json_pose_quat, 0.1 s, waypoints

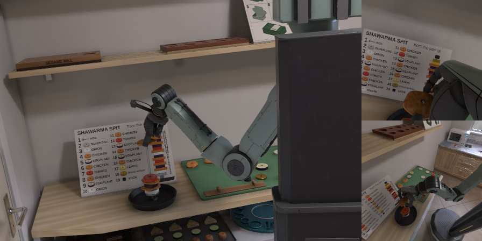R 359 566 1130, -3 36 -93, 100 9 0, 31, tips 22 21 132, 21 91 134, 8 53 77, -14 51 68. Base. Camera -1034 226 1617, 95 13 -28, 11 -99 -9
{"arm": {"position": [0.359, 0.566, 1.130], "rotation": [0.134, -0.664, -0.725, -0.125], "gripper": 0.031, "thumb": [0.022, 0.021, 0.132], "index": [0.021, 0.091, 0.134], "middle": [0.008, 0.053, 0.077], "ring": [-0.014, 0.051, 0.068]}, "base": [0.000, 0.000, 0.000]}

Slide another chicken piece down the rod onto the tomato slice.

{"arm": {"position": [0.358, 0.567, 1.114], "gripper": 0.016, "thumb": [0.023, 0.025, 0.132], "index": [0.022, 0.087, 0.133], "ring": [-0.014, 0.050, 0.068]}, "base": [-0.001, 0.000, -0.001]}
